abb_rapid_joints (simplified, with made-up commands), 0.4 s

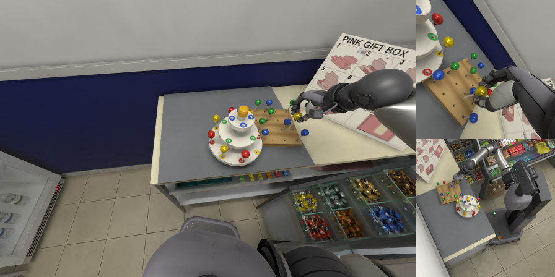R joints 132 75 67 118 -91 -67 28, 475 -220 168, 3 -1 -100, 96 26 2, 19, tips 13 24 104, 20 56 105, 5 57 105, -8 34 50. Torso joints 710. Base. Head 9 56. Camera 120 9 510, 55 9 -83, 16 -99 0
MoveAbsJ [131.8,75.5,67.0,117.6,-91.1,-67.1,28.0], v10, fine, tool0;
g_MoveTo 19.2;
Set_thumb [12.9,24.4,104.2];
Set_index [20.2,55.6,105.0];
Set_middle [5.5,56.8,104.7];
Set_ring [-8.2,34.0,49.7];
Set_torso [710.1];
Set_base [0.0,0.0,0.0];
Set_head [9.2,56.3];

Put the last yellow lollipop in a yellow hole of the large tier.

MoveAbsJ [138.7,66.7,69.2,131.9,-94.0,-82.3,70.7], v200, fine, tool0;
g_MoveTo 4.5;
Set_thumb [14.0,35.4,101.1];
Set_index [19.3,49.8,103.1];
Set_middle [5.3,51.2,102.8];
Set_ring [-8.2,35.0,47.6];
Set_base [0.0,-0.1,0.0];
